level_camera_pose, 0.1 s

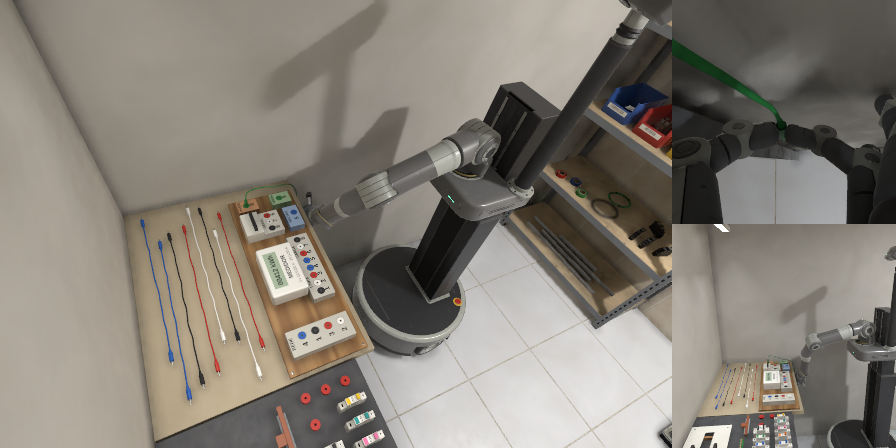R -42 1301 1125, -45 68 57, 89 29 35, 4, tips 0 -17 158, 30 99 175, 0 11 160, -30 100 174. Base. Camera 1952, 8 76 64, 99 -11 0
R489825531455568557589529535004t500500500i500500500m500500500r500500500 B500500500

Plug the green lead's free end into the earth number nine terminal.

R490825531455568557589529535000t500508495i500497502m500488493r500498501
